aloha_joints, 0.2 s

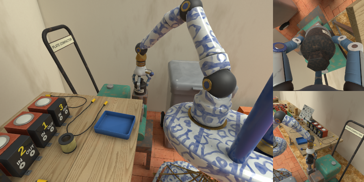R joints 43 42 30 102 -28 44 -48, 504 -162 35, 0 1 -100, 64 77 1, 78, tips 0 -49 146, 41 22 147, -39 23 146. Torso joints 558. Base. Camera 68 571 536, 45 -71 -54, -84 -54 1
[0.747, 0.732, 0.524, 1.782, -0.495, 0.761, -0.844, 0.55, 0.000, -0.049, 0.146, 0.041, 0.022, 0.147, -0.039, 0.023, 0.146, 0.558, 0.000, 0.000, 0.000]

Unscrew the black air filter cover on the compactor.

[0.831, 0.764, 0.647, 1.780, -0.605, 0.809, -1.298, 0.44, 0.000, -0.036, 0.145, 0.022, 0.013, 0.142, -0.022, 0.015, 0.143, 0.559, 0.000, 0.000, 0.000]
